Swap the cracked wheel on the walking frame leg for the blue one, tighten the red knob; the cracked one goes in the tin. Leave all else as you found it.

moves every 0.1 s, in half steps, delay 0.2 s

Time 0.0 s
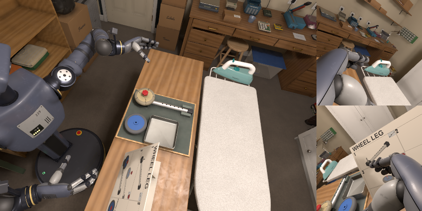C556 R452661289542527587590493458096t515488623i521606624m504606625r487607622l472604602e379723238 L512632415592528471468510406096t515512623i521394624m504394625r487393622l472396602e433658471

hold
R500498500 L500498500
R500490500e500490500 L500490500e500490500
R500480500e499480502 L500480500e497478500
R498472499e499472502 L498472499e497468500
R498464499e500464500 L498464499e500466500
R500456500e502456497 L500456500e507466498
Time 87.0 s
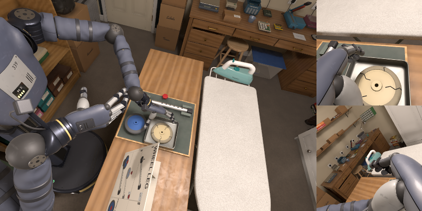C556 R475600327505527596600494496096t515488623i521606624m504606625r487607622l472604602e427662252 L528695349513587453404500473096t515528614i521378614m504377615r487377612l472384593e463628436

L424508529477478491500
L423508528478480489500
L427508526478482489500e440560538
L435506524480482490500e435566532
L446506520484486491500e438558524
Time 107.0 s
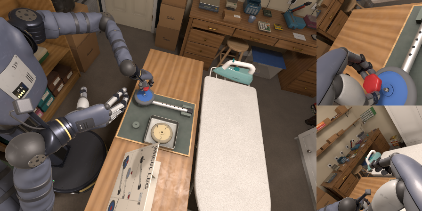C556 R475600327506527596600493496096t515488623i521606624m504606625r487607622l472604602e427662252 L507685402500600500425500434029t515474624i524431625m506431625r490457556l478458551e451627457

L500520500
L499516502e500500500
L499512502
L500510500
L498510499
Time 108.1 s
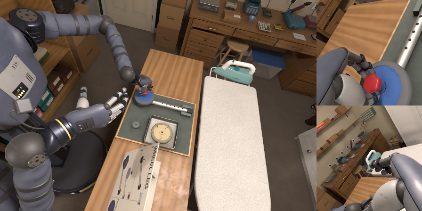C556 R475600327506527596600493496096t515488623i521606624m504606625r487607622l472604602e427662252 L506694402500600500425500434029t515474624i524431625m506431625r490457556l478458551e450630456

L502502501500566500500
L500502503499592502500e451468561
L500502503497604500500t505468488
L500504503498604499500e456460547
L500502503498590499500
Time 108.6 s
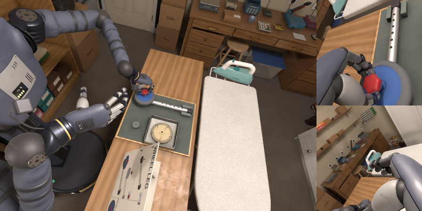C556 R475600327506527596600493496096t515488623i521606624m504606625r487607622l472604602e427662252 L506694402499600501403500476029t515474624i524431625m506431624r490457556l478458551e443626465

L500502503499574502500
L500502503499566502500
L500502503498562499500t502467487i498518494e506476499
L500502503498558499500
L500502503500554500500
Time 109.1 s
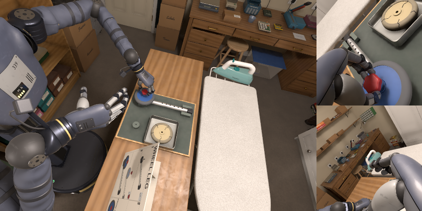C556 R475600327506527596600494496096t515488623i521606624m504606625r487607622l472604602e428662252 L506694403499600501415499553029t516475624i524431625m506431624r490457556l478458551e437618473

L503502502500554500500
L503502502500560500500e520514483
L503502502500568500500
L502502501500572500500
L502502501500584500500
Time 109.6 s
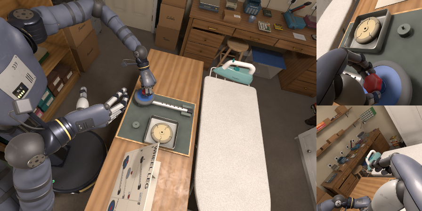C556 R475599327506527596600493496096t515488623i521606624m504606625r487607622l472604602e428662252 L507694403500600501456500590029t516474624i524431625m506431624r490457556l478458551e440617470

L504502501500598500500e558518438
L503502500500604503500
L503502500502606501500
L504502498500608500500e562504404
L503502500502608501500
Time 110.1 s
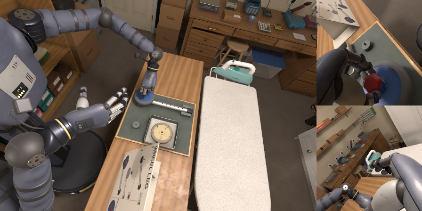C556 R475600327506527596600493496096t515488623i521606624m504606625r487607622l472604602e428662252 L507694403500600500537500593028t516474624i524431625m506431624r490457556l478458551e453623457

L503502500503608500500t501467487i497519494m499516494
L504502498503606500500e533492420
L503502500503606500500m500516494
L503502500503604500500i498520494
L503502500503572500500
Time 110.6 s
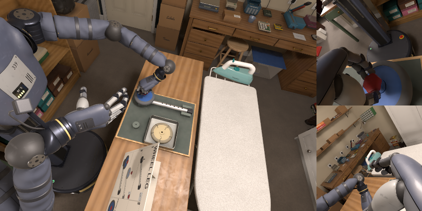C556 R475600327506527596600493496096t515488623i521606624m504606625r487607622l472604602e428662252 L507694402500600499599500516028t516474624i523430625m505431624r490457556l478458551e465623434

Le505490489
hold
hold
L503500502500498500500t501472490i497516496m500514495
L502502504500488500500t500488497i499507498m500506498
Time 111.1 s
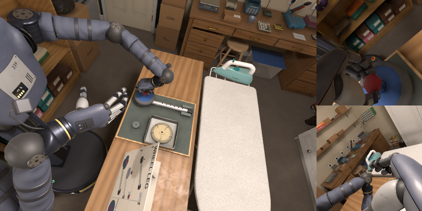C556 R475600327506527596600493496096t515488623i521606624m504606625r487607622l472604602e428662252 L507694402500600500594500465028t515474624i524431625m506431625r490457556l478458551e468620428

L502502504501452498500t500501500i500499500m500499500
L501502506501416498500t501502500i500498500m500499500
L499502504500402500500t502503500i500497500m500498500e481512546
L499502504500400500500t502503500i500496500m500497500
L499500502500398500500t501507500i500494500m500494500r500502504l501502502
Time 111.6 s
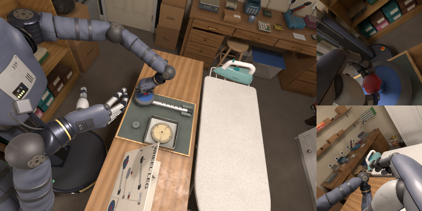C556 R475600327506527596600493496096t515488623i521606624m504606625r487607622l472604602e428662252 L507694402500600500600500499033t513476624i524429625m506428625r490457556l478458551e466622431

L497498500500398500500i500497500m500494500r500501503l501503503e459500584
L497498500500398500500t500504500i499499500m500498500r500502507l500502505
L497498500500398500500m500501500r500500504l500501504
L497498500500398500500r500500504e437486583
L497498500498400499500r500500502l501500502
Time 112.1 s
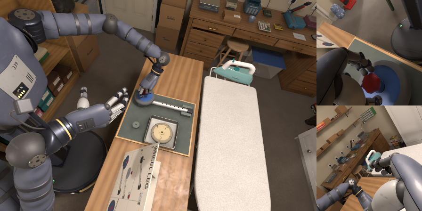C556 R475600327506527596600494496096t515488623i521606624m504606625r487607622l472604602e428662252 L507694403500600501558499582046t515483624i524423625m506421625r490459560l478461554e456623451

L498498499498404499500r500500502l501500502
L497500498498410499500r500500502e457464545
L498498496498426499500l500500501e478446526
L500498497498444499500r500501501l500500501e496448509
L498500499500454500500
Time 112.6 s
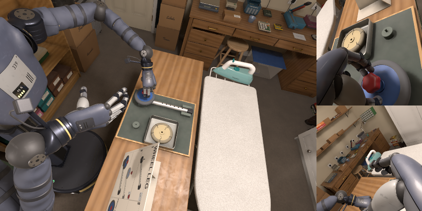C556 R475600327505527596600493496096t515488623i521606624m504606625r487607622l472604602e427662252 L507694403500600501469499595045t515483624i523424625m506423625r490459565l479461559e442618469

L498500499500458500500
L498498499500458500500
L498498499500456500500
L498500499500456500500
L501500498500456500500
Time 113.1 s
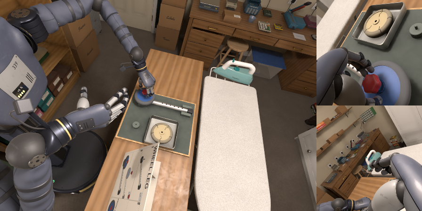C556 R475600327506527596600494496096t515488623i521606624m504606625r487607622l472604602e427662252 L506694402500600500430500571045t515483624i523424625m506423625r490460566l478461559e441607470

L503500500500454500500
L503500500500442500500e508520493
L501500498500422500500
L502500497501408498500
L502500497501402498500e547526453
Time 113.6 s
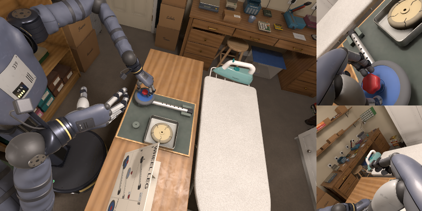C556 R475600327506527596600493496096t515488623i521606624m504606625r487607622l472604602e428662252 L506694402499600500405499532045t515483624i523424625m506423625r490460566l478461559e441612470

L501500498502400501500
L503500500502400501500e556520434
L501502498502400501500
L501500498502398501500
L500500500500398503500e538526431
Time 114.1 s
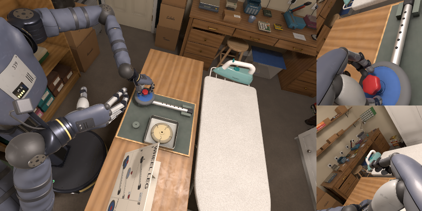C556 R475600327506527596600493496096t515488623i521606624m504606625r487607622l472604602e428662252 L507694402501600499417500444045t515483624i523424625m506423625r490460566l478461559e453619457

L500500500500400503500
L498500499502420501500
L498502499502460501500
L499502502500488503500
hold
